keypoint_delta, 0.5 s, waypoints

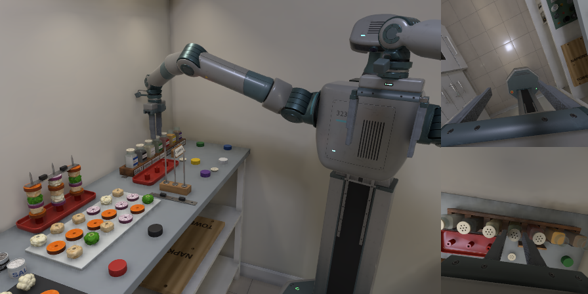R -309 444 1455, 0 100 0, 35 0 94, 43. L 396 233 717, 0 100 0, -80 0 60, 128. Base. Camera 563, 1 32 95, 100 -2 0

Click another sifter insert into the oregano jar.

R500490500501500501501499501 L500500500
